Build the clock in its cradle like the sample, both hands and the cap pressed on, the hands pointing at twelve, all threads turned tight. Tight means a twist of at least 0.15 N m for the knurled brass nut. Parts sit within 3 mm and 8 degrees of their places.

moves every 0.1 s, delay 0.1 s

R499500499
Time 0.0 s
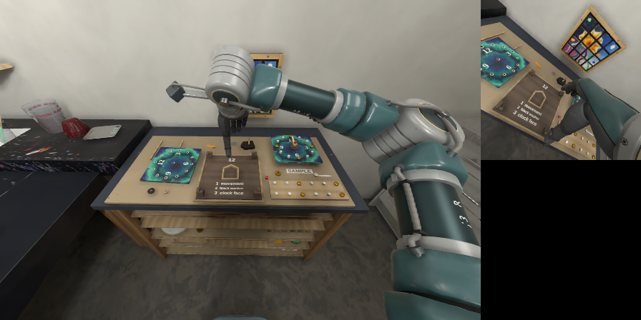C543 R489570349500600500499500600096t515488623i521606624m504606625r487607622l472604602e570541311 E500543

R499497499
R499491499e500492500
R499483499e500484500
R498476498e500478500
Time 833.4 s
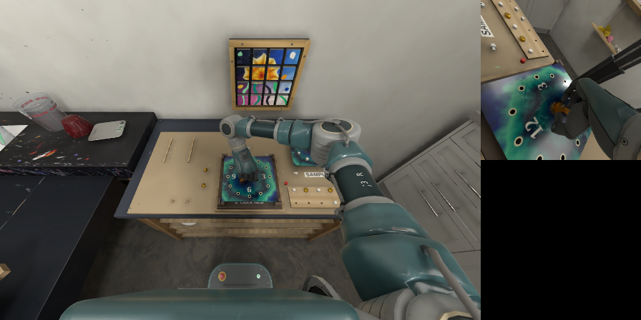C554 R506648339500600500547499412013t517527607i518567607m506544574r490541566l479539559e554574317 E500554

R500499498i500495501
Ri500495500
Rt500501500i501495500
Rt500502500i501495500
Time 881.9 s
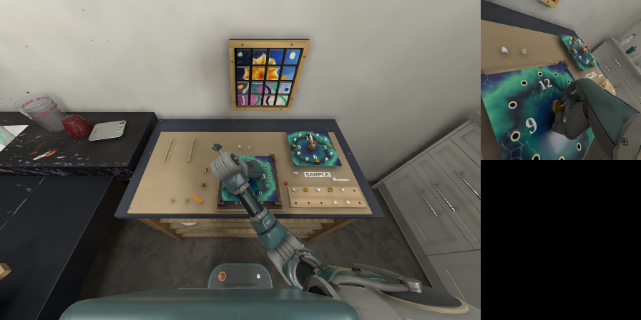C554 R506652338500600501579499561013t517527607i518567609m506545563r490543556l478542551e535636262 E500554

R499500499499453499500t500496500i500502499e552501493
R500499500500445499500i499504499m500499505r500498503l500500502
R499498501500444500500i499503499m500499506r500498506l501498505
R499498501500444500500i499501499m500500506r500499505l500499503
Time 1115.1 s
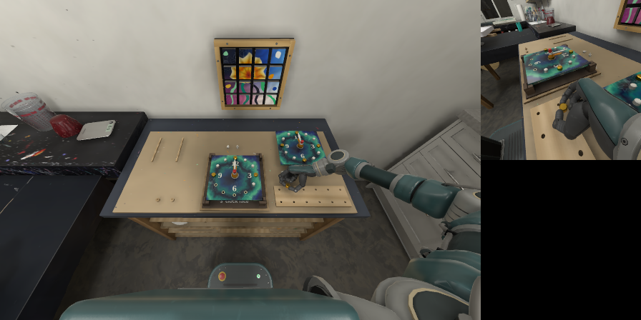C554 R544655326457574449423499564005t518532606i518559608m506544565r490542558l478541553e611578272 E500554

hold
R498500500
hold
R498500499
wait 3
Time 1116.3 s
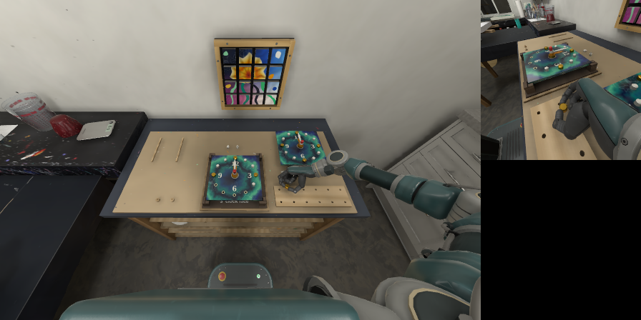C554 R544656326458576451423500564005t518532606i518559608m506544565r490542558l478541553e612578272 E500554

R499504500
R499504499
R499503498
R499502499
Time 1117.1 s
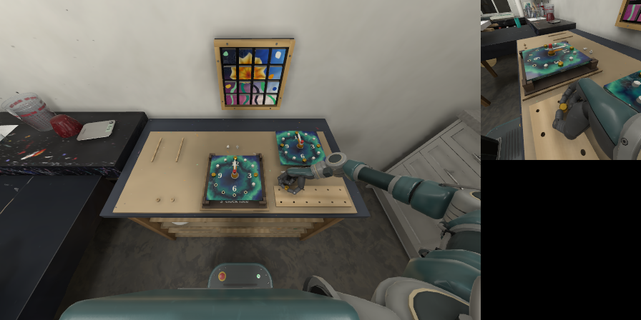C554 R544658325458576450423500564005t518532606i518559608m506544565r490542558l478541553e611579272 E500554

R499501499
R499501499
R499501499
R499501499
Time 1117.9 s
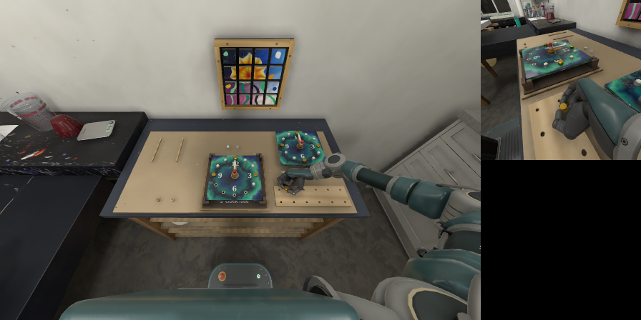C554 R543660326458576451423500564004t518532606i518559608m506544565r490542558l478541553e611580273 E500554

Rl500500499
Rt500503499i500496499m500500499r500500499
hold
Rt500503499
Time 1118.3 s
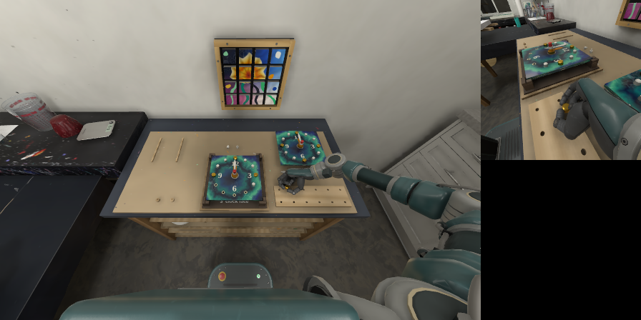C554 R544660325458576451423500564001t517534605i519556607m506544564r490542557l478541552e611579272 E500554

Rt500503499i500497499
Rt500501500i500499500
Rt500499500i500501500
Rt500498500i500502500
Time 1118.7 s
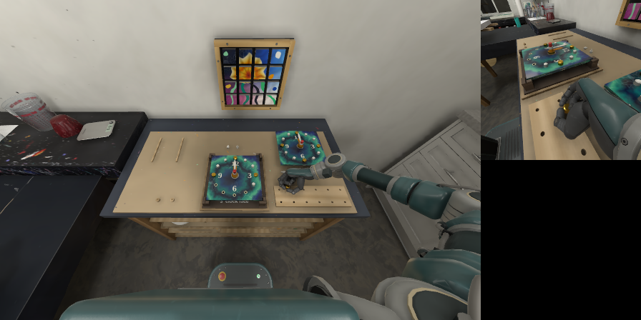C554 R544659326458576451423500564000t518536605i519555607m506544564r490542557l478541552e611579272 E500554

Rt500497501i500503500
Rt500496501i500503500
Ri499503500
Rt499492500i498510500m500500502r500499502l501499502
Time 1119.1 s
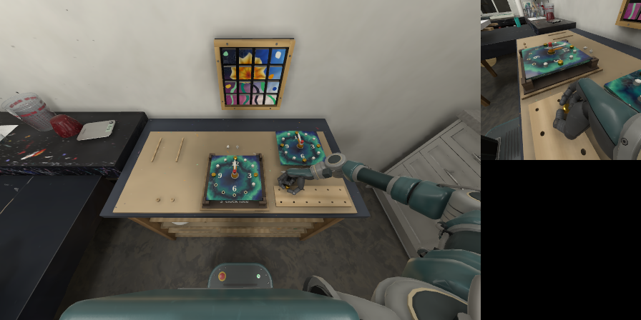C554 R544660326458576451423500564003t518532606i519558607m506544564r490542557l478541552e611579272 E500554

Rt499491500i498511500m500497506r500499504l501499504
Rt500494500i499509500m500499509l500499503
hold
Rm500501504r500500502l500500502
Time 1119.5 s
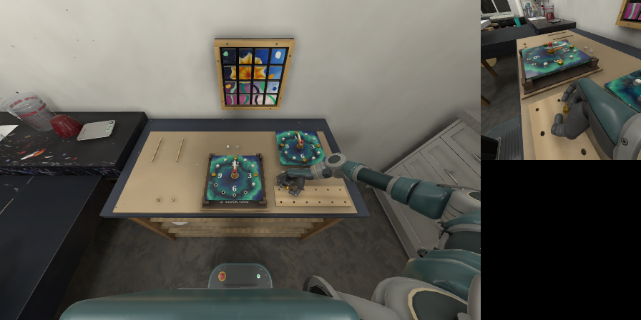C554 R544660325458576451423500564017t517523606i517569607m506542570r490541561l478540555e611579272 E500554

Rm500501503
Ri500500501r500500502
Rr500500502l501500502
R499499499r500500502
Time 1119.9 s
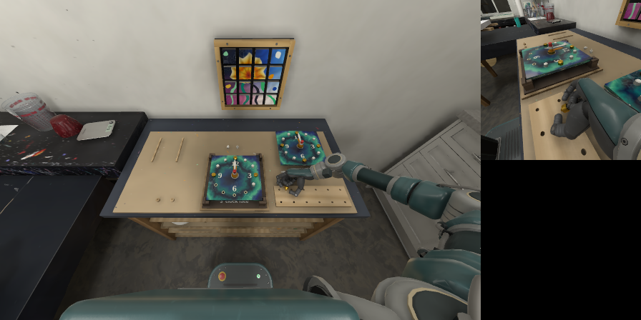C554 R544660325458576451423500564019t517523606i517570608m506544575r490541563l478540557e611579272 E500554

R499498499r500500502
R499496499l500500501
R499494499m500500499r500499501
R499491499r500499501
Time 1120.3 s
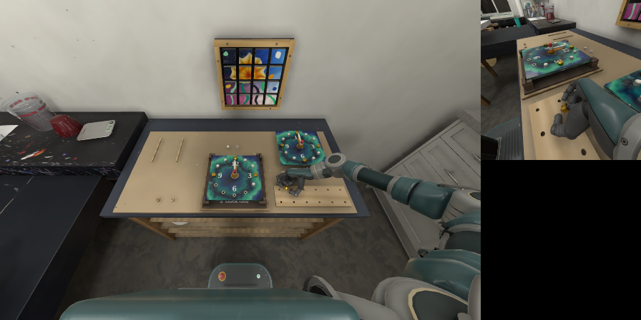C554 R544659325458576450423500564019t517523606i517570608m506544575r490541565l479539559e611579272 E500554

R499487499
R499486500
R499486500
R499489499
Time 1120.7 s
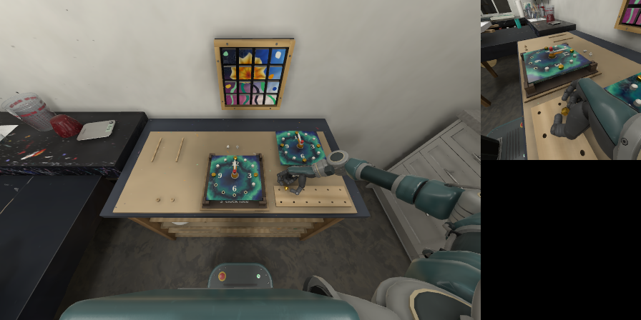C554 R544654326458576451423500564019t517523606i517570608m506544574r490540566l479539559e612577271 E500554

hold
hold
hold
hold
hold
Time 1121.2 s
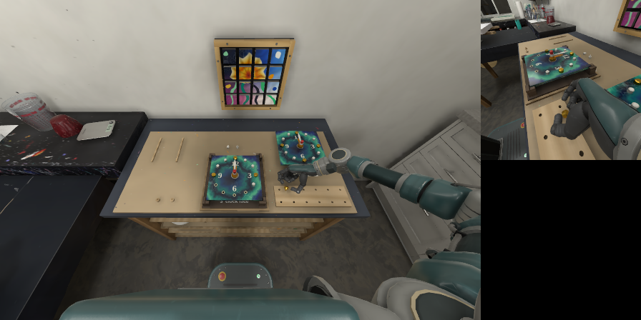C554 R544652326458576451424500564019t517523606i517570608m506544574r490540566l479539559e613576271 E500554

R499500499506497496500
R499500500513493492500
R499500501519490489500
R500502501521489487500
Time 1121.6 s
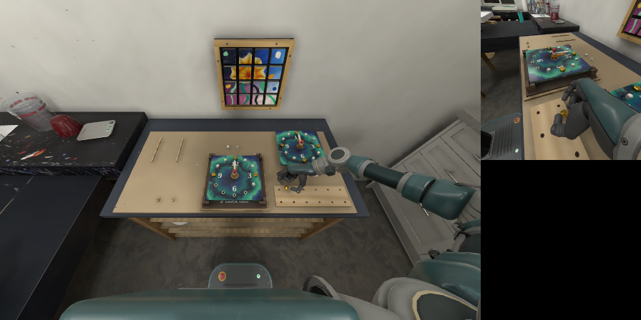C554 R544653326469586460418498558019t517523606i517570608m506544574r490540566l479539559e614574270 E500554

R500503500523488486500
R500502500524488486500e505489494
R499502500521489488500
R499502500517491490500
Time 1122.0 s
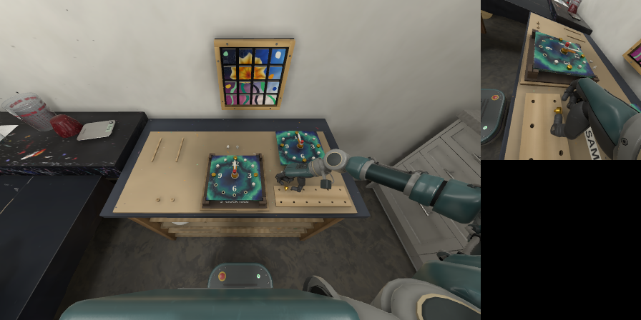C554 R545654328489598484410498544019t517523606i517570608m506544574r490540566l479539559e615571268 E500554

R499502499512494492500
R500501499509496494500
R499500500505498497500
R499500499
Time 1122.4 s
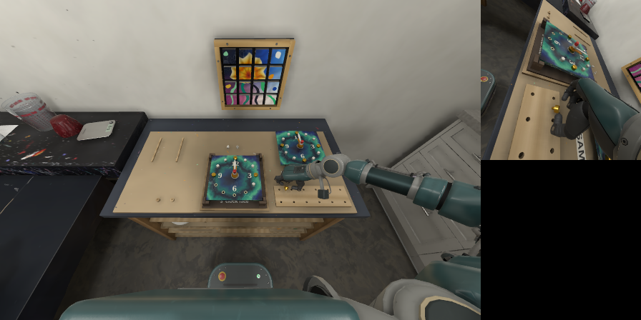C554 R546655329500600500407500536019t517523606i517570608m506544574r490540566l479539559e616569267 E500554

hold
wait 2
R499501499500498500500i500499499
R499503499500495500500t500503500i501496499m500500499r500500499l500500499
R498505500500493500500t499500500i500499499m500499500r499500500l501500500
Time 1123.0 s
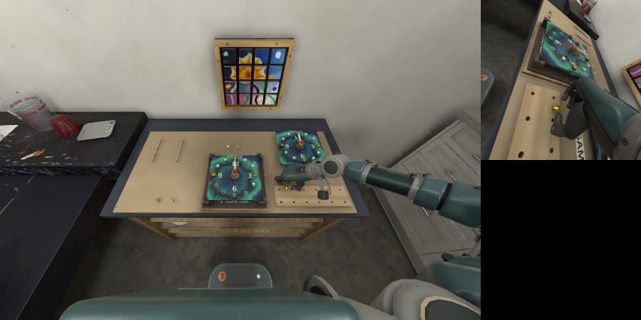C554 R546656329500600500406500534018t517523606i517570607m506544574r490540566l479539559e616570267 E500554

R498505499500494500500t500503499i500497499m500500499r500500499
R499505499t500501501i500501501m500500501r500500501l500500501
R499505499
R499506499i500501501
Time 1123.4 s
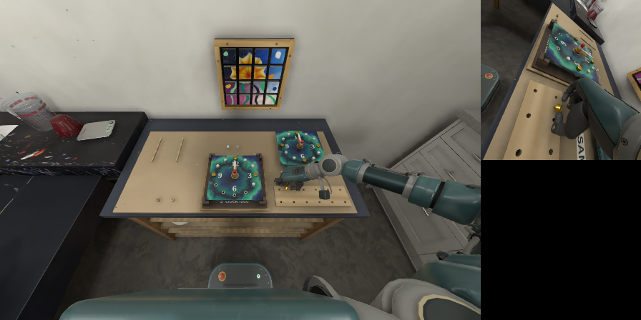C554 R546658329500600500404500528015t517526606i517567607m506544573r490540566l479539559e615571268 E500554

R499505499
R499504499
R499503499
R499502499
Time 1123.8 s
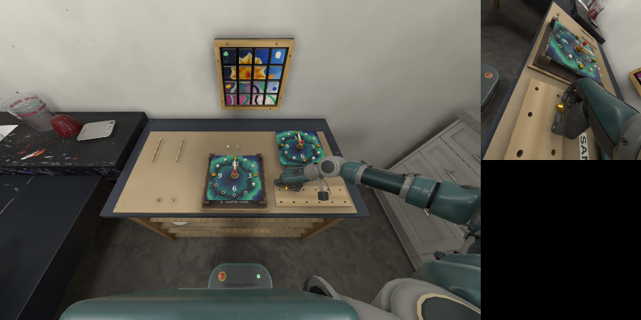C554 R546660329500600500404500528015t517526607i517568608m506544575r490540566l478539560e615572269 E500554

R499502499
R499502500
hold
R499499499t500500499
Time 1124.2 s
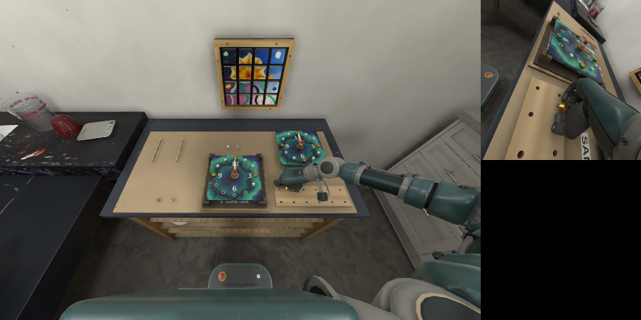C554 R546661329500600500404500528015t517526607i517568608m506544575r490540566l478539560e614573269 E500554

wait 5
R499500499
hold
hold
hold
hold
Rt500505500i500495500
R500500499
Ri500495500
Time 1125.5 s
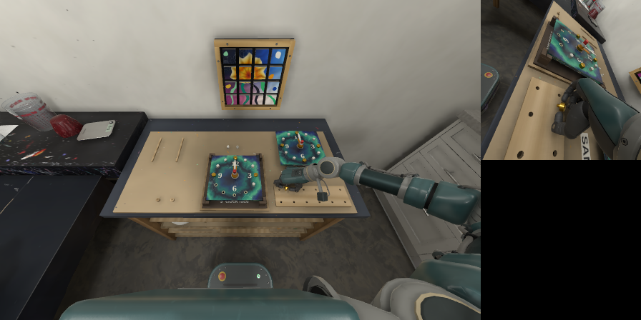C554 R546661329500600500404500528011t517528606i517566608m506544574r490540566l478539560e614573269 E500554

Ri500495500
R499500499i500495500
Rt500502500i500495500
Rt500500499i500499499r500500499
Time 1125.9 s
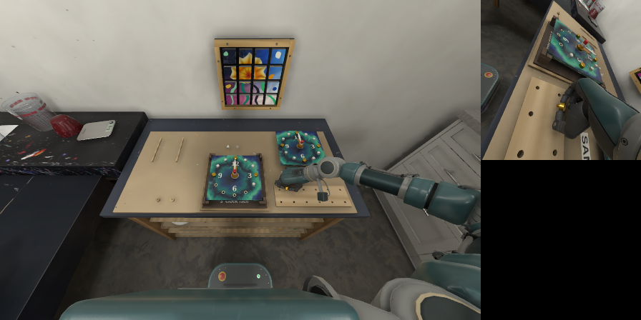C554 R546661329500600500404500528007t517531606i518561608m506544574r490540566l478539560e615573269 E500554

Rt501503499i501497498m500500498r500500498l501500498
Rt501505498i501494497m500500497r500500497
Rt501506498m500500497r500500497l501500497
Rt500507497i501493497m500500497r500500497
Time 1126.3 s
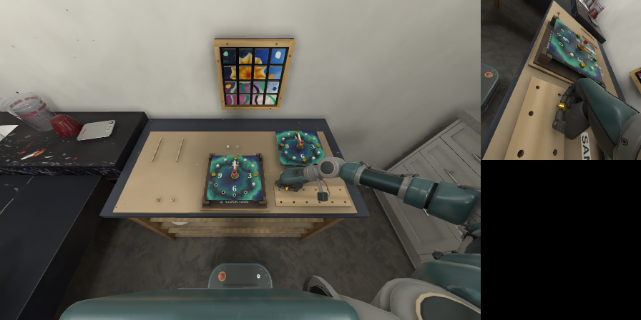C554 R546661329500600500404500528005t518532606i518560607m506544572r490540564l479539558e614573269 E500554

Rm500500497r500500497l501500498
Ri501493497m500500497r500500497l500500498
Rm500500497r500500497l500500498
Rm500500497r500500497l500500498
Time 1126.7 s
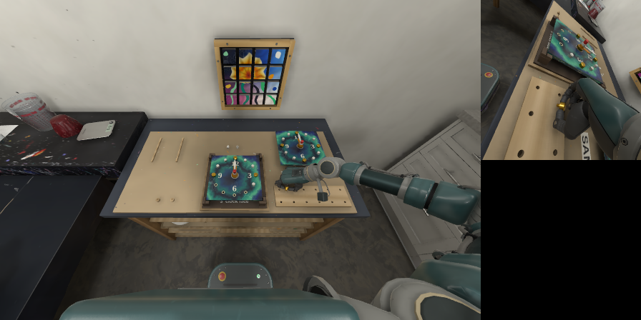C554 R546661329500600500404500528004t517533606i518560607m507544568r490540561l479540555e614573269 E500554

hold
Rm500500497r500501498l500501498
hold
hold
Rm500501498r499501499l500501499
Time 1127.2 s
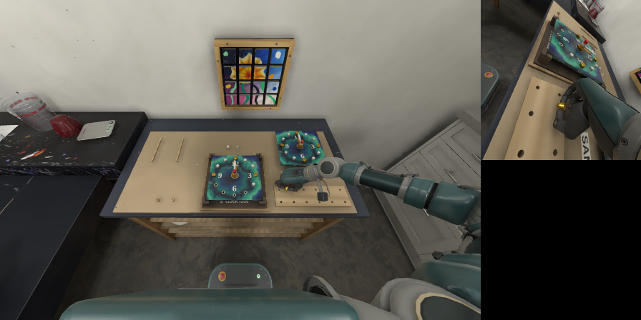C554 R546661329500600500404500528004t517533606i518560607m507544564r490541557l478541552e614573269 E500554

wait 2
R499498499t501506497r500502499
R499497499
R499494499
R499491499
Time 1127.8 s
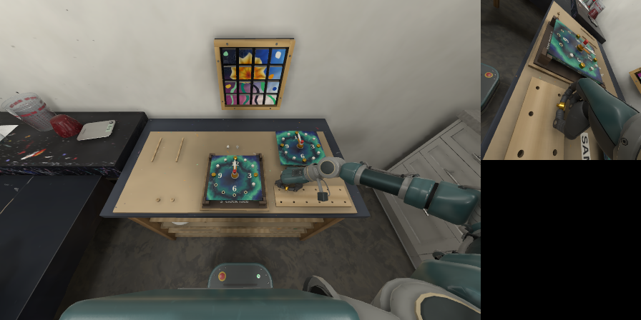C554 R546661329500600500404500528004t518533606i518560607m507545562r490543556l478541551e615572268 E500554

R499488499
R499486499
R498483499
R498481499
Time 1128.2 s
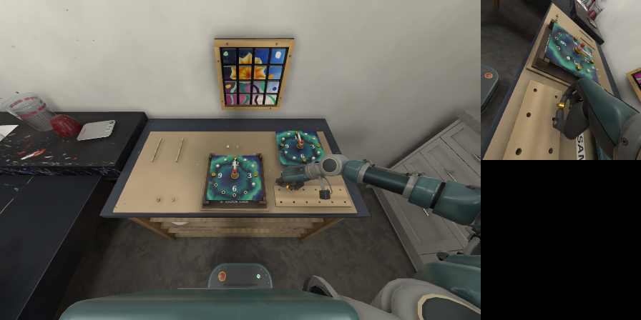C554 R546657329500600500404500528004t518533606i518560607m507545562r490543556l478541551e615571267 E500554

R499481499
R499485499
R499491499
hold
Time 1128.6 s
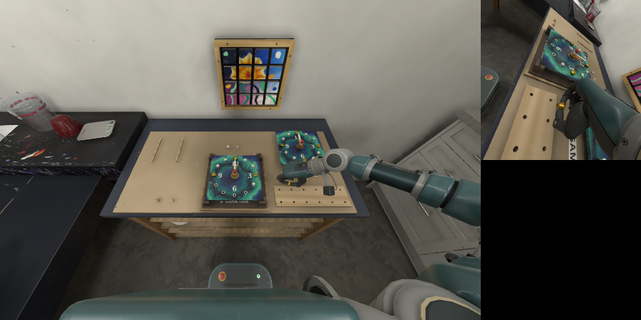C554 R546649329500600500404500528004t518533606i518560607m507545562r490543556l478541551e617568266 E500554

hold
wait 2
B496498500
B486491500
B473483500
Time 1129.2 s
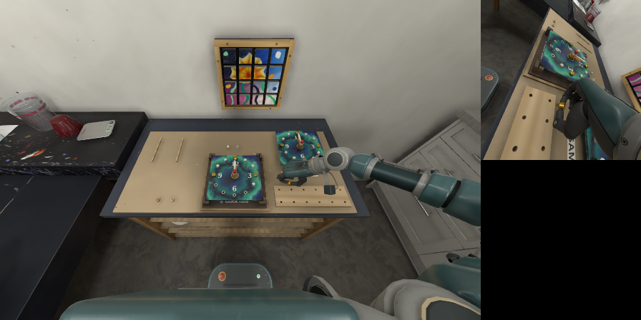C554 R546649329500600500404500528004t518533606i518560607m507545562r490543556l478541551e617568265 E500554

B465478500
B466479500
B478486500
hold
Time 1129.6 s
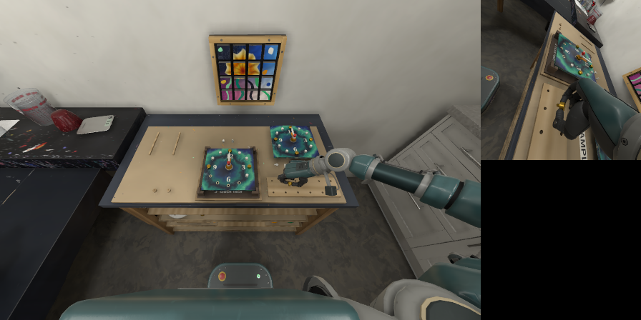C554 R546649329500600501404500528004t518533606i518560607m507545562r490543556l478541551e616568266 E500554

hold
hold
hold
hold
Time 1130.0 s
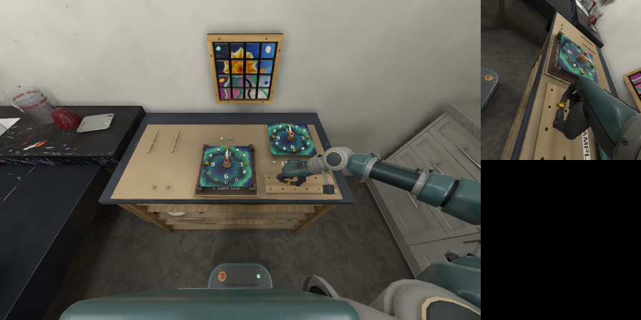C554 R546649329500600500404500528004t518533606i518560607m507545562r490543556l478541551e617568266 E500554

hold
hold
hold
hold
